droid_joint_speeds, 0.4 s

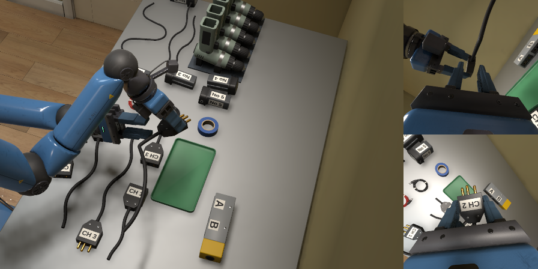R joints -7 20 112 -20 -105 170, 599 -224 231, 46 -28 -85, 5 -94 33, 54. L joints -36 9 76 147 -27 -45, 539 -192 204, 60 -75 29, 4 -33 -94, 34. Torso joints 677. Camera 146 -894 1273, 38 46 -80, 83 -55 8

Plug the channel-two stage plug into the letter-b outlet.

[0.01, 0.00, -0.01, 0.01, 0.01, 0.00, 0.53, -0.01, 0.06, -0.07, 0.02, 0.00, -0.03, 0.64, 0.000]
